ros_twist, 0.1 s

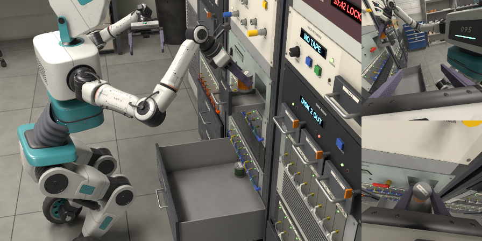R 556 -515 703, 65 -18 -73, -26 -96 0, 54. L 410 61 632, -33 -86 -38, -93 37 -2, 128. Camera -289 -1766 1471, 36 77 -53, 90 -44 -4

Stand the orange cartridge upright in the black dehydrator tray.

right_twist: {linear: {x: 0.015, y: -0.001, z: -0.085}, angular: {x: 0.00, y: 0.00, z: 0.00}}
right_gripper: {position: 0.044}
left_twist: {linear: {x: 0.000, y: 0.000, z: 0.000}, angular: {x: 0.00, y: 0.00, z: 0.00}}
left_gripper: {position: 0.128}
